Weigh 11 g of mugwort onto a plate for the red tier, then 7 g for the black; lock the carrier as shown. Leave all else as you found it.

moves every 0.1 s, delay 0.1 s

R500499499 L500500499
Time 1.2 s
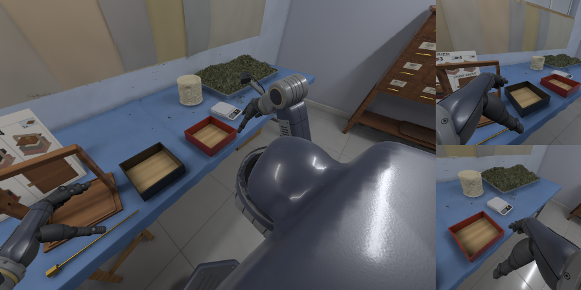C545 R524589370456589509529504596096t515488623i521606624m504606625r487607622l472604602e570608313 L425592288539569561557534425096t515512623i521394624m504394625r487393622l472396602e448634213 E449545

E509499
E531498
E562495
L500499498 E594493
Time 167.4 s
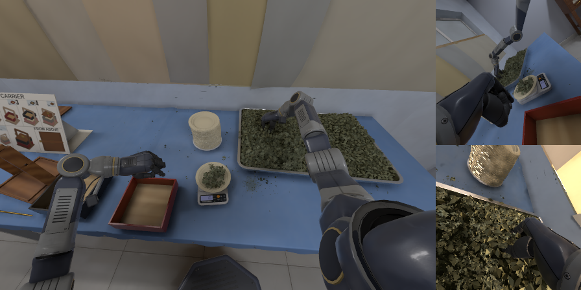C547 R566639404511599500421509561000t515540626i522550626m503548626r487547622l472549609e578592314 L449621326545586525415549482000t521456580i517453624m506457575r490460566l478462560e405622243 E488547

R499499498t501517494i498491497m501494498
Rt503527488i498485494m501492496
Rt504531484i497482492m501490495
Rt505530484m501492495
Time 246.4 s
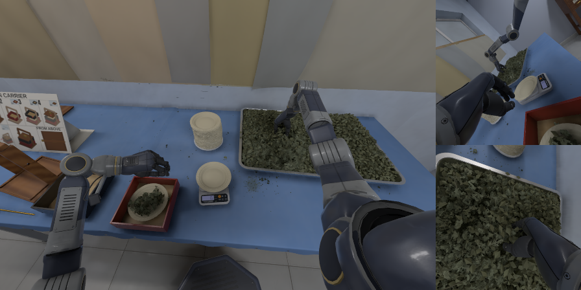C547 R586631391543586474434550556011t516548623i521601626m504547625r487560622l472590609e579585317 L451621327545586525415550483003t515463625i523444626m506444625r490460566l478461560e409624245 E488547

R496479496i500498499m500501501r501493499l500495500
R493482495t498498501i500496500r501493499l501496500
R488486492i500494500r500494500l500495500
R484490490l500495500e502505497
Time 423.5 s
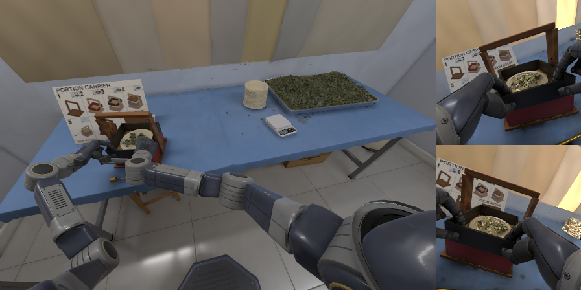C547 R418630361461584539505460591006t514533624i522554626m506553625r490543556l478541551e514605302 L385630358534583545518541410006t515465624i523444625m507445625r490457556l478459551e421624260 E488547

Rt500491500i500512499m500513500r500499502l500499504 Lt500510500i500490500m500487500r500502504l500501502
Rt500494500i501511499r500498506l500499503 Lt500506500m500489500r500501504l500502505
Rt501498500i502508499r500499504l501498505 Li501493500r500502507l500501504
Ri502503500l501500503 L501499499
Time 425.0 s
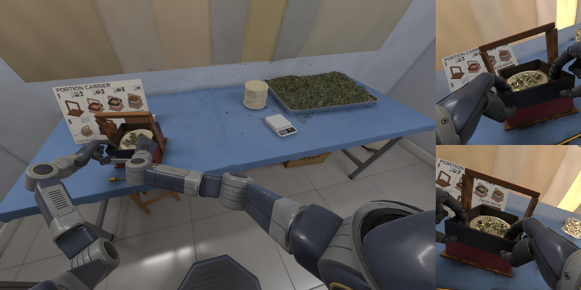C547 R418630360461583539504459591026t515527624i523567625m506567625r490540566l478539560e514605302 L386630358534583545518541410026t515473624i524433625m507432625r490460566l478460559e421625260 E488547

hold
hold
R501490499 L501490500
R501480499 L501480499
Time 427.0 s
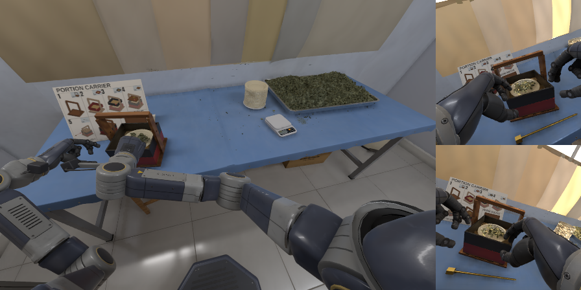C547 R419609341461583539504459591026t515527624i523567625m506567625r490540566l478539560e512603301 L387609338534583545518541411042t515489627i522414628m505449609r490460566l479461559e420626256 E488547

Li495491497m501502484
L501499499m500500495
Lm500499497
R505499499 L500499499499500500500t500496501i500505501m500499498
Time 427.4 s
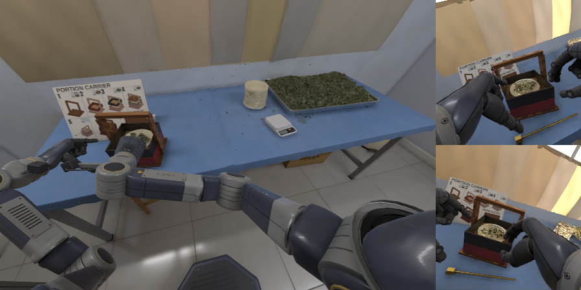C547 R419609341461583539504459591026t515527624i523567625m506567625r490540566l478539560e512603301 L387609338534583545518541410070t515512623i515396624m506457576r490460566l479461559e420626256 E488547

R523498500501497499500 L495496495498499499500t500488501i500512501
R542497500503494497500 L489493492498497499500t500486501i500512501
R551496500503493497500 L487492491498497499500t500487500i500512500
R552496500503493497500e547520501 L487492490497497498500t500494500i500505500
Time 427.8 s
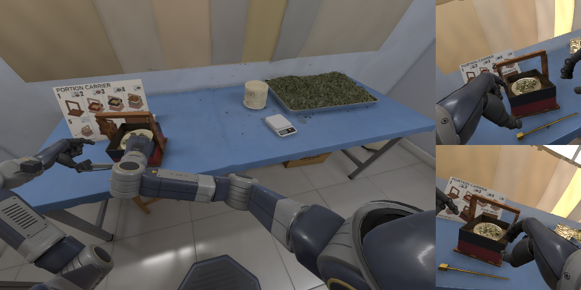C547 R428608341461583539499457590026t515527624i523567625m506567625r490540566l478539560e521609302 L384608337534584543520539410055t515501624i515406625m506456574r490460566l479461559e418625257 E488547

R551496500503493497500e547518497 L486492490497497498500t500494500i500505500
R551496500503493496500e546518491 L486492490497497499500t500494500i500504500
R551496500503492496500e545518486 L487493490497497499500t501487500i501512500m500500497r500500498l500499498
R551497500502492497500e544517481 L487492490498497498500t500496500i500504500m500500499r500500499l500499500
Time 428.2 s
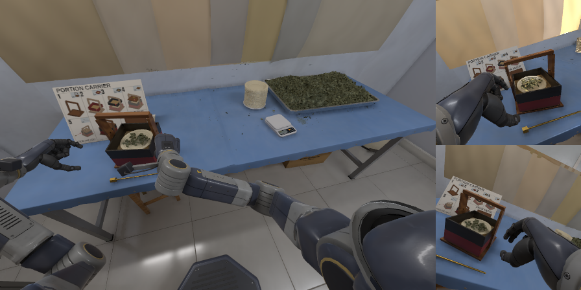C547 R451607341461583539488453588026t515527624i523567625m506567625r490540566l478539560e542618301 L377605332534585541525534409042t515492624i515414625m506456574r490460566l479461559e413622258 E488547

R551497500502493497500e542515476 L487492490497497498500t500503500i500497500m500500501r500500501l500500501
R551496500503493496500e539513471 L486492490497497499500r500500501
R551496500503493496500e536512467 L487493491497497499500t500504500m500500501
R551496501503493497500e532511465 L487492491498496498500i500499500
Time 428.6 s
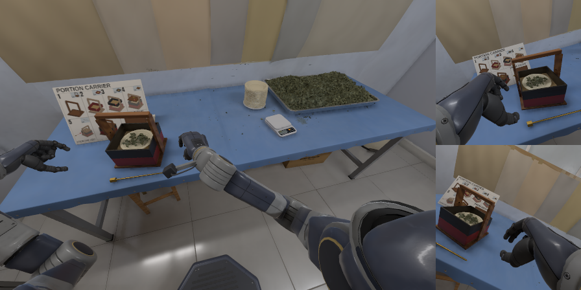C547 R473605342461584538475451583026t515527624i523567625m506567625r490540566l478539560e561625290 L371602328535585539530529409039t515491624i515415625m506456574r490460566l479461560e408619258 E488547

R551497501503493497500e528508464 L487492490497497498500
R551497501502493497500e525504466 L486492490497497499500
R552496501502493497500e524501468 L486492490497497499500
R552496500503493496500e524498471 L487493490497497498500
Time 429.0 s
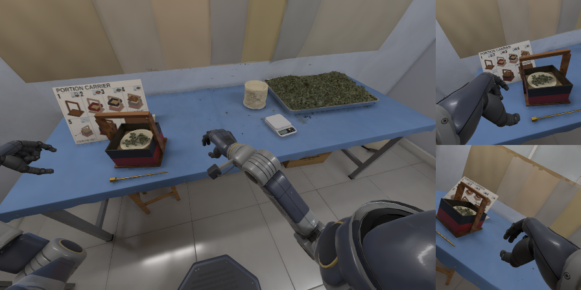C547 R495604342460584537464449578026t515527624i523567625m506567625r490540566l478539560e573629273 L364599324535586537536525410041t515492624i515415625m506456574r490460566l479461560e404615259 E488547

R551497500503493496500e525494475 L486492490498497499500
R552497500503493496500e526491478 L486492490498496499500
R552497500502493497500e525489480 L486492491497496498500
R551497501502493497500e523488484 L487493491497497498500
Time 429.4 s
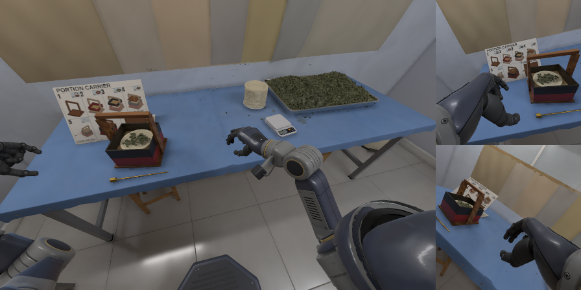C547 R518602343461584537453447570026t515527624i523567625m506567625r490540566l478539560e584627261 L358596320535587536541520411041t515492624i515415625m506456574r490460566l479461560e399611258 E488547

R551497501502493496500e521488487 L487493490497497499500
R551497500502493497500 L486492490497497499500
R550496500503493497500e508495498 L486492490497497498500
R546496500503493497500e500500507 L488493491498497499500
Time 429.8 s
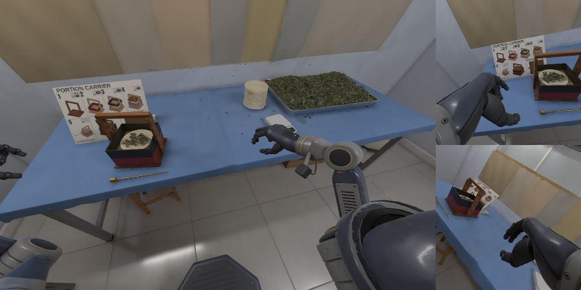C547 R540601343461585536444447563026t515527624i523567625m506567625r490540566l478539560e592622254 L351593316536587533546515412041t515492624i515415625m506456574r490460566l479461560e394606258 E488547

R528497499e499501507 L492496494499498500500
R509499499500498499500
L500499499
R499500499500500500500 L501499499500500500500
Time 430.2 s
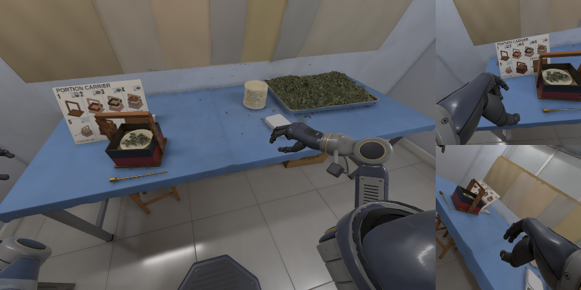C547 R553600343461585536438447558026t515527624i523567625m506567625r490540566l478539560e592622256 L347591314536587532548512413041t515492624i515415625m506456574r490460566l479461560e391604257 E488547

L501499499
hold
B502503499
B504509496
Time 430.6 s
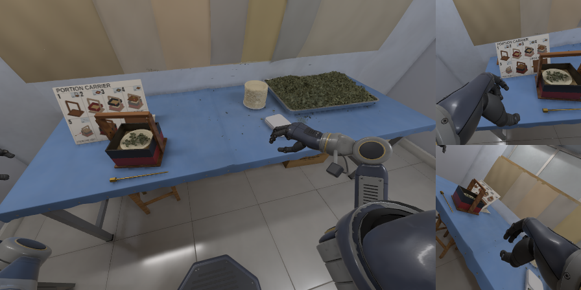C547 R553600343461585536438447558026t515527624i523567625m506567625r490540566l478539560e592622256 L347591314536587532548512413041t515492624i515415625m506456574r490460566l479461560e391604257 E488547

B507516492
B511523489
B514529487
L498501500 B516534484
